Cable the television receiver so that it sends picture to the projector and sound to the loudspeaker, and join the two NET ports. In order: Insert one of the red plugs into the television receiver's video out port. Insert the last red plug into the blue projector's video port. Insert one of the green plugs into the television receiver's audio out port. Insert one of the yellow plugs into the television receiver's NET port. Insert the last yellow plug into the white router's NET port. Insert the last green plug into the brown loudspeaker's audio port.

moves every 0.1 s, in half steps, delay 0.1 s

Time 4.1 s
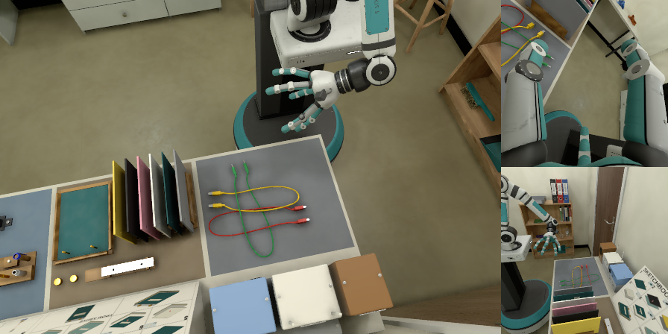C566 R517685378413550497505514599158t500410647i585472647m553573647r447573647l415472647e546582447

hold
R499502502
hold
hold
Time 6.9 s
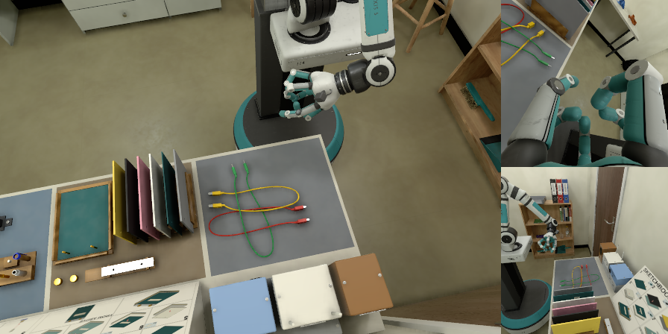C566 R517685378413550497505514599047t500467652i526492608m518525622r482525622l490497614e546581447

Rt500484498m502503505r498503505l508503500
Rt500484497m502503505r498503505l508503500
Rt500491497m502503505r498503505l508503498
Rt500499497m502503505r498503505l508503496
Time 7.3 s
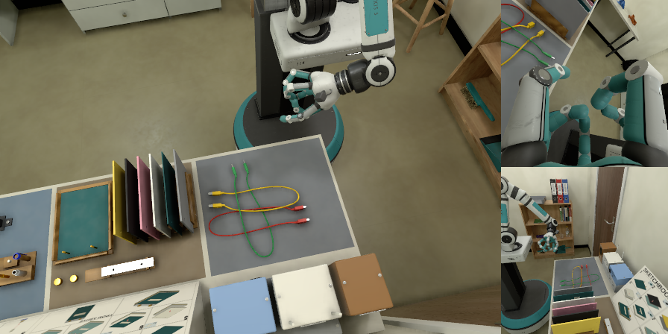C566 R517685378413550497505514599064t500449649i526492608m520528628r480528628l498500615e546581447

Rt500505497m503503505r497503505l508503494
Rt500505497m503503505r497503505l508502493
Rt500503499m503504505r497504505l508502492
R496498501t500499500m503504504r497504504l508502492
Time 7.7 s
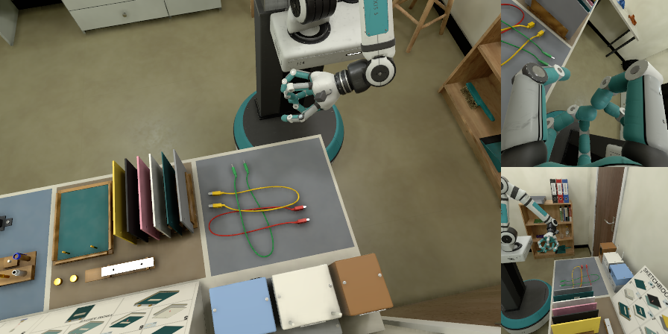C566 R517685378413550497505514599070t500453646i526492608m524533636r476533636l509503607e546581447

Rt500498501m503504504r497504504l507502492
Rm503504504r497504504l507502491
R498500501m503504504r497504504l506502491
Rm503505503r497505503
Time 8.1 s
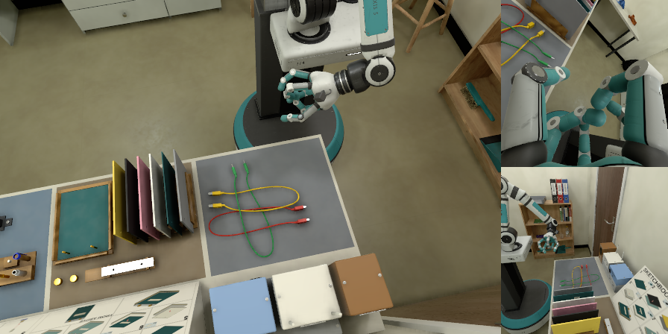C566 R516685378413550497505514599080t500451647i526492608m528538641r472538641l518505597e546581447

Rt500508500m495494503r505494503
Rt500517502m495494503r505494503
Rt500518501m495493503r505493503
Rt500519499m495493503r505493503
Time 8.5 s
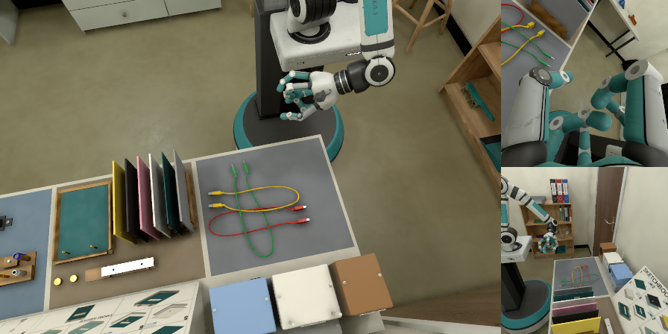C566 R516685379413550497505514599063t500466648i526492608m525534645r475534645l520506594e546581447

Rm495493502r505493502
Rm495493502r505493502
Rm495493502r505493502
Rm495493501r505493501
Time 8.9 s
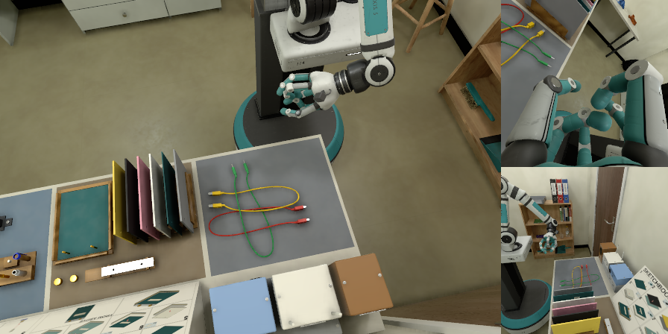C566 R516685379413550497505514599043t500478646i526492608m519527648r481527648l520506594e546581447

Rt500501499m494491500r506491500
Rm493490498r507490498
hold
hold
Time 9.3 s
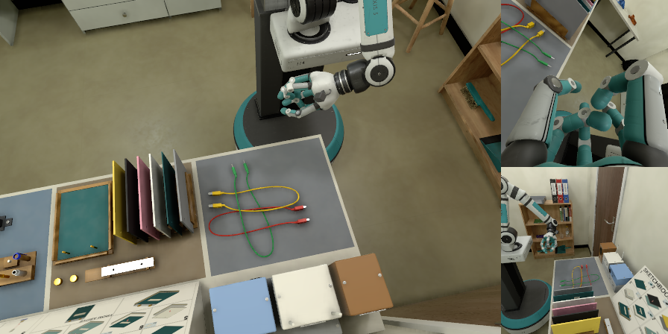C566 R516685379413550497505514599026t500479646i526492608m512517647r488517647l520506594e546581447

R496502493492496498500t500499501
R492506483483494493500
R490508476476492489500
R489510472470490488500
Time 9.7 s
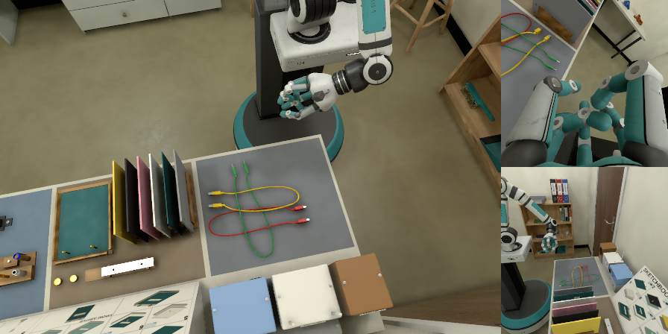C566 R516686376415552490502522598024t500478646i526492608m511515647r489515647l520506594e545581448

R488510468466492487500
R486510467467494485500
R487512465470494481500
R487512465470496479500
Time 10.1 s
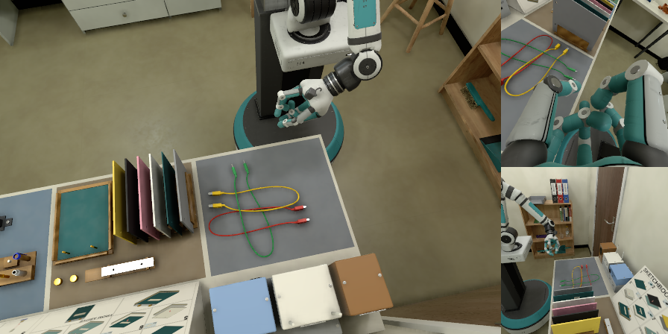C566 R513689367423557471501547588024t500478646i526492608m511515647r489515647l520506594e542580453

R487512465468498479500
R487512465468500479500
R487510465471500476500
R487510465474502474500
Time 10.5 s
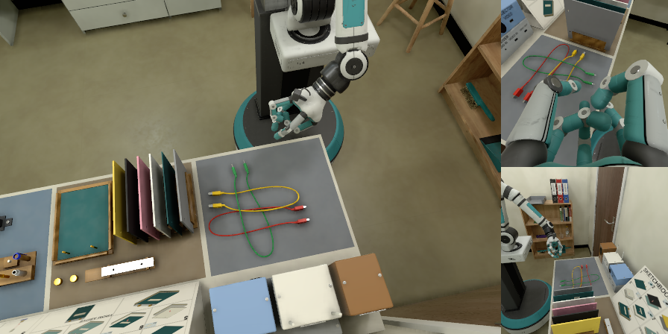C566 R511693358434561457511565575024t500478646i526492608m511515647r489515647l520506594e541580454

R487510465476504475500
R487512463476504473500
R487512465477506471500
R487512465479508471500
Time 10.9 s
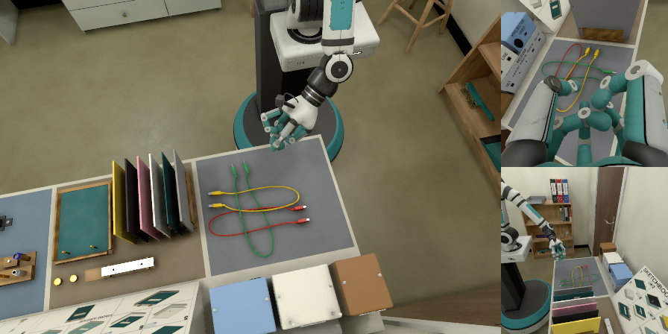C566 R509695350445566448529573562024t500478646i526492608m511515647r489515647l520506594e541580452

R487512465481508472500
R485510465481508470500
R487510465484508469500
R486510467486508467500
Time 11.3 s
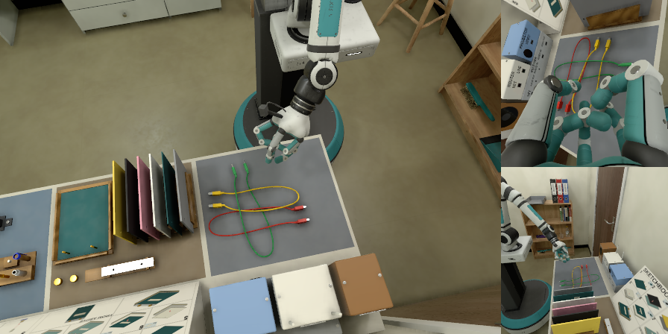C566 R506698342456569443547572551024t500478646i526492608m511515647r489515647l520506594e540581449

R487510465488510468500
R487510465491512466500
R489510466491510466500
R488510468491510466500
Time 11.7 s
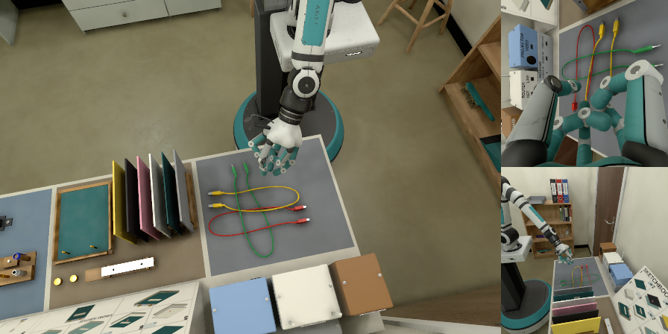C566 R504701333471574439570560539024t500478646i526492608m511515647r489515647l520506594e536582441

R486510467493510465500
R487508465495510465500
R487510465495510465500
R487510465495510465500
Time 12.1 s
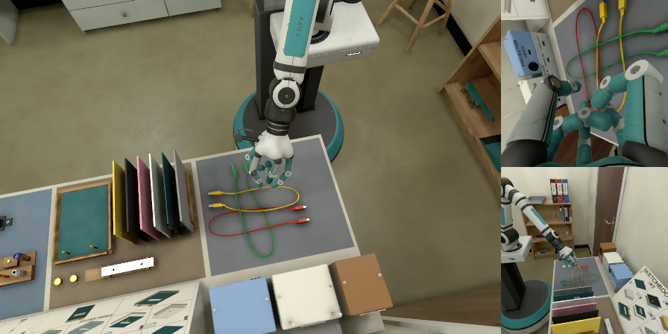C566 R502704325487577438586540531024t500478646i526492608m511515647r489515647l520506594e532585434

R487508465495508465500
R487508465495508465500
R487510463497508466500
R488512461501508467500
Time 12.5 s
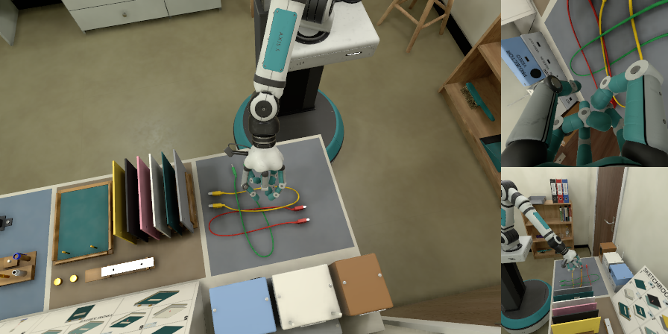C566 R500707317503577436596516524024t500478646i526492608m511515647r489515647l520506594e526589426

R487512463506508472500
R488510468507508481500
R495504482505504491500
R499498496503502497500
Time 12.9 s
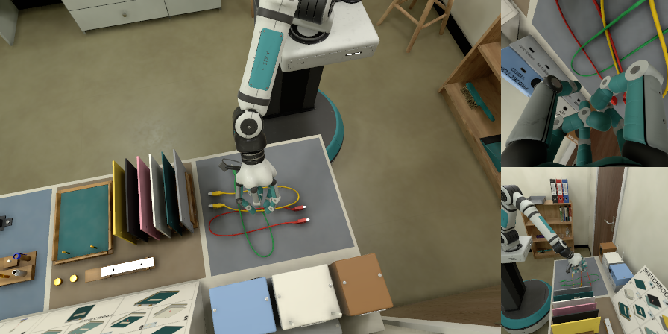C566 R498710310512579440598500519024t500478646i526492608m511515647r489515647l520506594e521593419

R499496502
hold
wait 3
R501496502
hold
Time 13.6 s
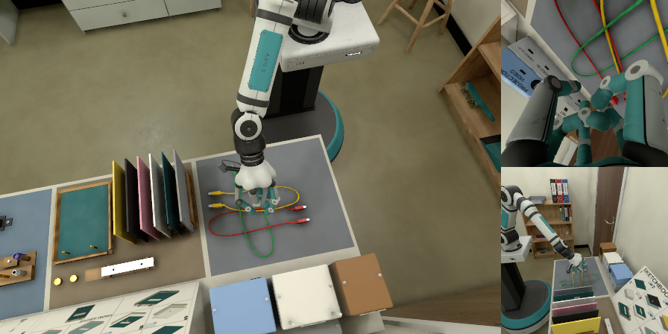C566 R498709310512579440598500519024t500478646i526492608m511515647r489515647l520506594e521593419

hold
hold
R504500501499508498500
R506500502499518496500
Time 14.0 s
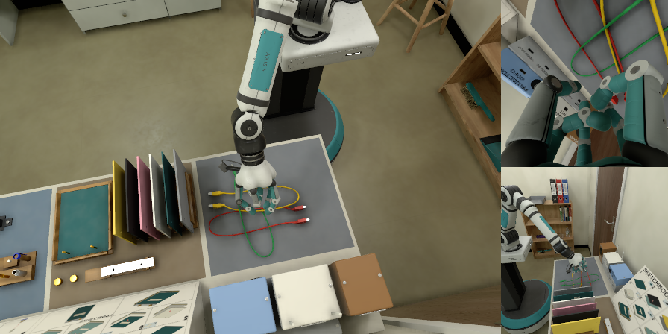C566 R498709310511579439599499516024t500478646i526492608m511515647r489515647l520506594e522593419

R508500500502526494500
R510500501502532492500
R512502501501534490500
R510502501499536489500
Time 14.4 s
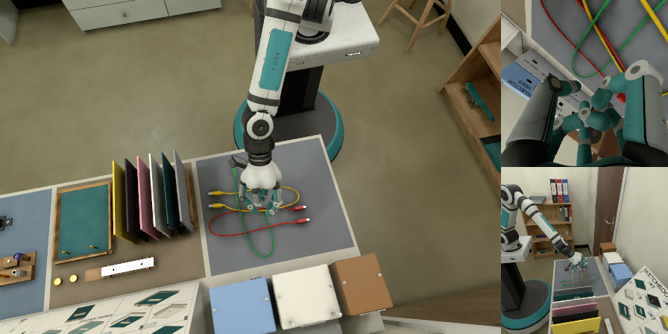C566 R500710310502579439600493494024t500478646i526492608m511515647r489515647l520506594e525592419

R510502501498536491500
R510502501498534491500
R510502501496534491500
R510502501494536490500
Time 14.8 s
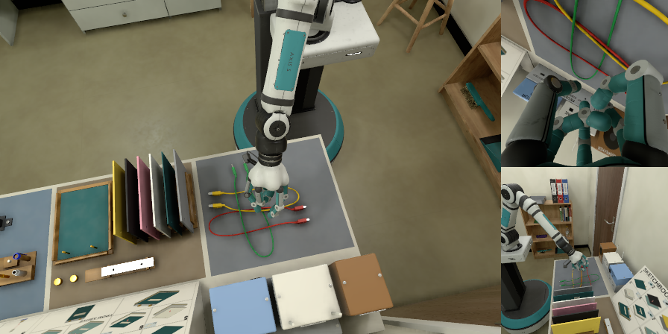C566 R502711310491578438593485467024t500478646i526492608m511515647r489515647l520506594e528591419

R513502499492534492500
R510502501492534492500
R510502501491534489500
R510502501489534489500
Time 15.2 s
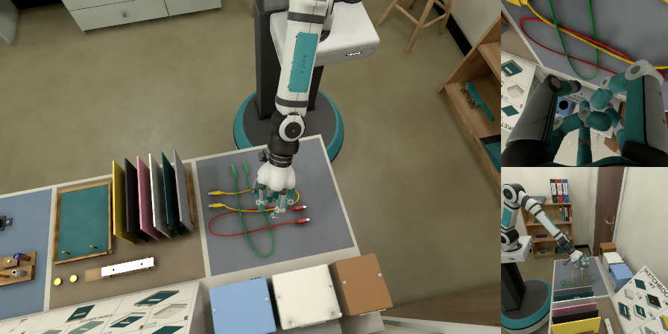C566 R504711309480575438580476445024t500478646i526492608m511515647r489515647l520506594e531591419

R510502501486532490500
R512502501486532490500
R510502501484532489500
R510504501484530489500
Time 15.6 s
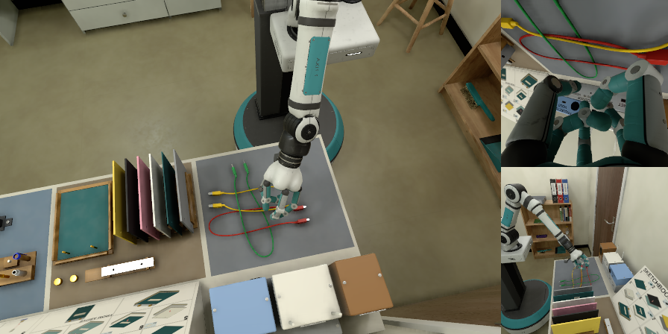C566 R506712309470571436562463430024t500478646i526492608m511515647r489515647l520506594e534592417

R510504501485530487500
R511502499487532486500
R509502498489532487500
R508502500489532487500
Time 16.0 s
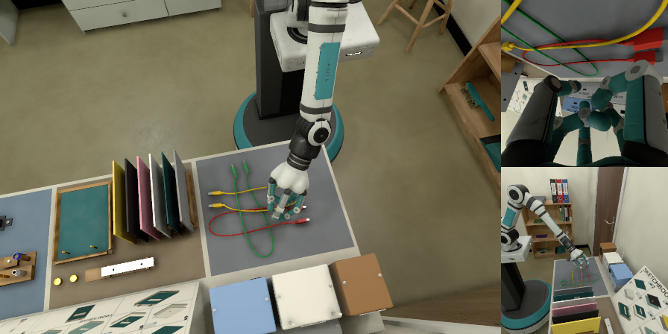C566 R508713309461568437540451422024t500478646i526492608m511515647r489515647l520506594e537593414

R510502501492532485500
R510500501492530485500
R509500498490530485500
R509502498490532485500
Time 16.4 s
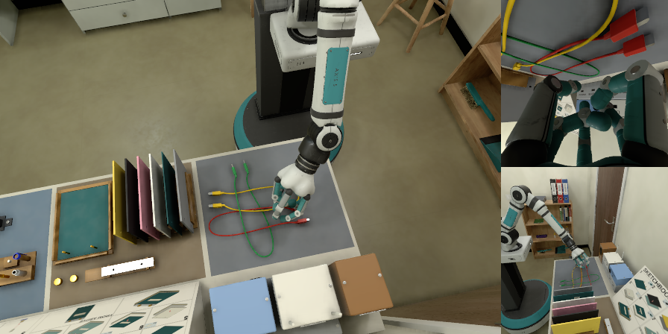C566 R510714308455568443514442420024t500478646i526492608m511515647r489515647l520506594e540595412

R508502500492532485500
R508500500492532485500
R506500500492532485500
R507502498492532485500
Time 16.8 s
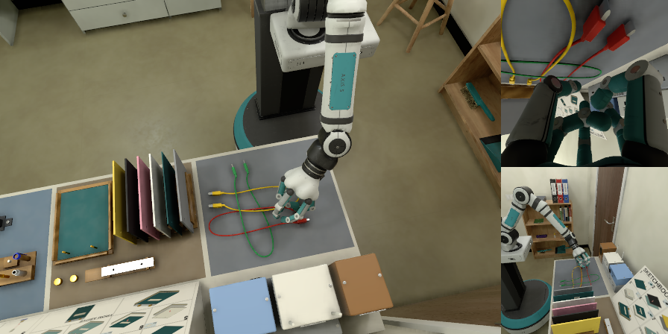C566 R512714308449570450487437424024t500478646i526492608m511515647r489515647l520506594e542596410

R509502498492532483500
R506500500492532483500
R506500500492532485500
R506500500492530485500
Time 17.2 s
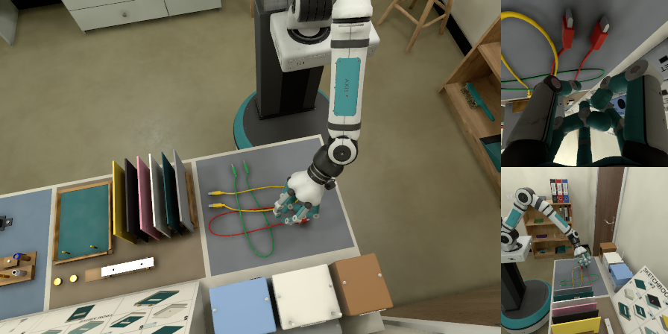C566 R514715308447574459461435434024t500478646i526492608m511515647r489515647l520506594e543598407

R506500500494530484500
R506500500494532484500
R506502500492532483500
R506500500492532483500
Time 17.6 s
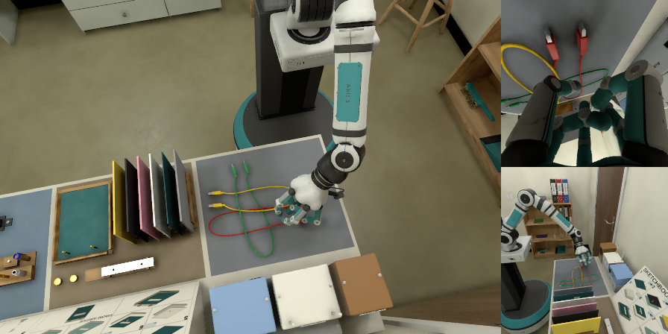C566 R516716308447579468439438450024t500478646i526492608m511515647r489515647l520506594e544600405

R504498499494532484500
R504500499494532484500
R504502499494532484500
R504500499494532484500
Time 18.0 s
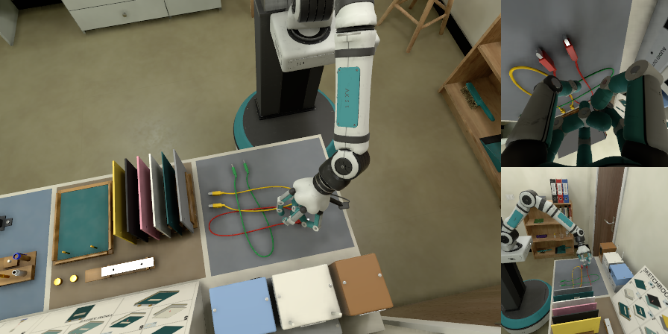C566 R517716308450583476424444467024t500478646i526492608m511515647r489515647l520506594e544601404

R504500499494530484500
R504500501494532484500
R504500499494532484500
R504500499496532484500
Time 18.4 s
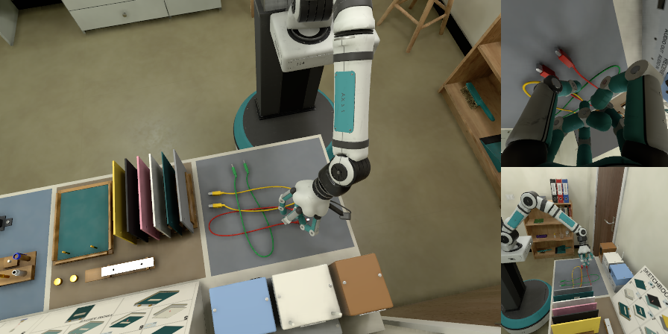C566 R519717308455588484412454490024t500478646i526492608m511515647r489515647l520506594e543603402

R502500499497532482500
R502500499497532482500
R504500501497532482500
R504500501497530482500
